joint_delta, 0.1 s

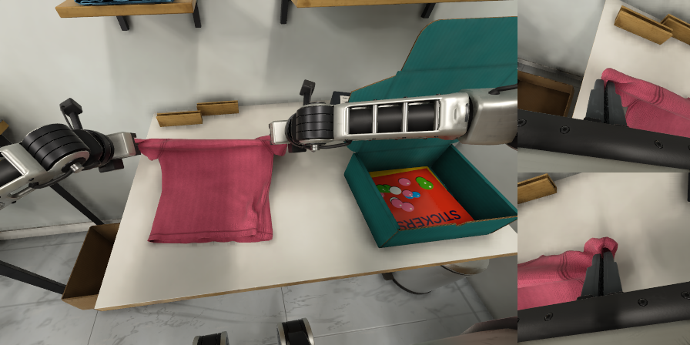R joints 80 41 -101 108 -149 64 86, 546 -141 866, 70 3 -71, 1 -100 -3, 3. L joints 47 55 -59 109 -148 59 61, 550 246 866, 71 -6 -70, 3 -99 12, 3. Torso joints 379. Base. Head -8 50. Camera 116 -11 1248, 64 -9 -77, -14 -99 0

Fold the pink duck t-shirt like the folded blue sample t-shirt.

R497497498499496504501497 L497498498496500499499497 B500500500
